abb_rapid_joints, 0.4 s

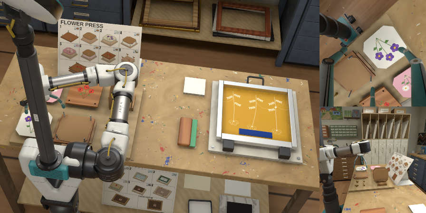R joints 102 4 -88 117 99 -89 93, 378 164 97, 0 -1 -100, 94 35 0, 175, tips 0 -96 200, 83 48 199, -83 48 200. Torso joints 306. Base. Camera -742 -410 1695, 62 3 -78, 12 -99 6
MoveAbsJ [102.5,4.2,-87.7,117.4,98.6,-89.3,92.7], vmax, fine, tool0;
g_MoveTo 174.9;
Set_thumb [0.0,-96.2,199.6];
Set_index [83.1,48.4,199.5];
Set_middle [-83.5,48.1,199.8];
Set_torso [306.0];
Set_base [0.0,0.0,0.0];

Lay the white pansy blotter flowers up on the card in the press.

MoveAbsJ [99.3,-2.5,-90.6,111.0,94.0,-87.6,83.6], vmax, fine, tool0;
Set_thumb [0.0,-95.6,199.4];
Set_index [83.1,48.3,199.6];
Set_middle [-82.6,48.6,199.2];
Set_base [0.0,0.1,0.0];
